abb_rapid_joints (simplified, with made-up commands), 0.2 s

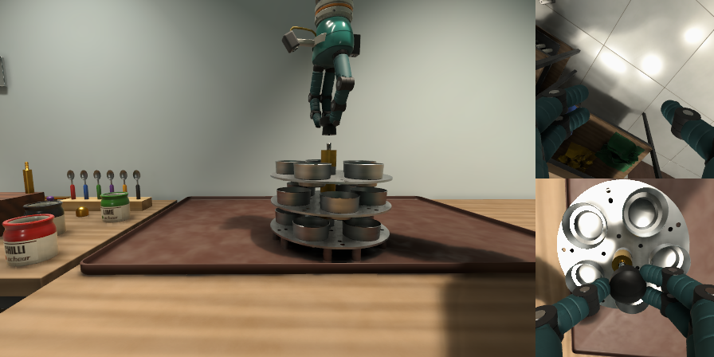R joints 66 126 -29 110 -57 91 -125, 375 -442 215, 0 1 -100, 81 -59 0, 25, tips 0 -20 145, 12 21 146, -12 22 147. L joints 143 98 -103 109 -69 91 113, 456 358 176, 0 0 -100, 24 97 0, 66, tips 0 42 145, 12 -41 147, -12 -40 147. Torso joints 375. Base. Head -46 7. Camera 158 -66 160, 69 -71 -12, -72 -70 0
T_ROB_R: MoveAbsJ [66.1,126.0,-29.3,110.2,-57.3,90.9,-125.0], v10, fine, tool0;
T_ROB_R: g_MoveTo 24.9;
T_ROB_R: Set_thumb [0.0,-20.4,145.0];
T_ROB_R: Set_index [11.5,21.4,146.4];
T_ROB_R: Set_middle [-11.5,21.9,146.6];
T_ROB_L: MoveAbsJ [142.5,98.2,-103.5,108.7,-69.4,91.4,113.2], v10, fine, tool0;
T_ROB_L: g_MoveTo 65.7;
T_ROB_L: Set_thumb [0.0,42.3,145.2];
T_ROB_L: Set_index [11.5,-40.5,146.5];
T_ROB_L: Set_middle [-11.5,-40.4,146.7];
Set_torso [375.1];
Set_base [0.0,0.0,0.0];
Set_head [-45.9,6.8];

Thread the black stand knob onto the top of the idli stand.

T_ROB_R: MoveAbsJ [66.7,126.6,-30.8,111.2,-56.7,89.5,-125.9], v30, fine, tool0;
T_ROB_R: g_MoveTo 10.0;
T_ROB_R: Set_thumb [0.0,-6.3,139.7];
T_ROB_R: Set_index [11.5,11.1,143.3];
T_ROB_R: Set_middle [-11.5,10.7,143.3];
T_ROB_L: g_MoveTo 66.8;
T_ROB_L: Set_thumb [0.0,42.5,145.1];
T_ROB_L: Set_index [11.5,-40.4,146.4];
T_ROB_L: Set_middle [-11.5,-40.8,146.7];
Set_base [0.1,-0.1,0.0];
Set_head [-45.7,6.9];
